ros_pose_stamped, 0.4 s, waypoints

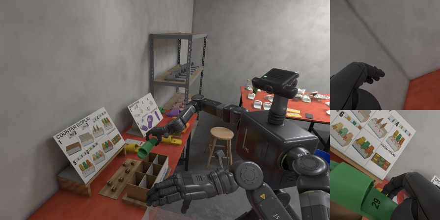R 488 -392 203, 25 -20 -95, 77 -55 32, 43, tips 15 18 124, 23 76 125, 7 75 125, -10 43 56, -22 41 51. L 531 255 426, 57 -6 -82, -82 9 -57, 96, tips 15 12 123, 21 -106 124, 4 -106 125, -13 -107 122, -28 -104 102. Base. Camera 619 619 867, -19 -90 -40, -98 20 2
right_pose: {position: {x: 0.4878, y: -0.3921, z: 0.2033}, orientation: {x: 0.878, y: 0.450, z: 0.064, w: 0.147}}
right_gripper: {position: 0.0431}
right_thumb: {thumb_x: 0.0148, thumb_y: 0.0175, thumb_z: 0.1240}
right_index: {index_x: 0.0232, index_y: 0.0762, index_z: 0.1252}
right_middle: {middle_x: 0.0066, middle_y: 0.0750, middle_z: 0.1249}
right_ring: {ring_x: -0.0100, ring_y: 0.0434, ring_z: 0.0556}
right_little: {little_x: -0.0218, little_y: 0.0413, little_z: 0.0511}
left_pose: {position: {x: 0.5309, y: 0.2546, z: 0.4259}, orientation: {x: -0.638, y: 0.709, z: -0.222, w: 0.201}}
left_gripper: {position: 0.0960}
left_thumb: {thumb_x: 0.0151, thumb_y: 0.0120, thumb_z: 0.1231}
left_index: {index_x: 0.0211, index_y: -0.1057, index_z: 0.1242}
left_middle: {middle_x: 0.0040, middle_y: -0.1062, middle_z: 0.1253}
left_ring: {ring_x: -0.0125, ring_y: -0.1069, ring_z: 0.1215}
left_little: {little_x: -0.0281, little_y: -0.1044, little_z: 0.1022}
base: {forward: 0.0000, left: 0.0000, turn_left: 0.000}

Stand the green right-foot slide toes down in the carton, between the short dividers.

right_pose: {position: {x: 0.5153, y: -0.3568, z: 0.2333}, orientation: {x: 0.729, y: 0.623, z: 0.034, w: 0.280}}
right_gripper: {position: 0.0285}
right_thumb: {thumb_x: 0.0169, thumb_y: 0.0446, thumb_z: 0.1171}
right_index: {index_x: 0.0221, index_y: 0.0632, index_z: 0.1227}
right_middle: {middle_x: 0.0063, middle_y: 0.0608, middle_z: 0.1209}
right_ring: {ring_x: -0.0102, ring_y: 0.0437, ring_z: 0.0554}
right_little: {little_x: -0.0210, little_y: 0.0404, little_z: 0.0519}
left_pose: {position: {x: 0.5309, y: 0.2543, z: 0.4260}, orientation: {x: -0.638, y: 0.709, z: -0.222, w: 0.201}}
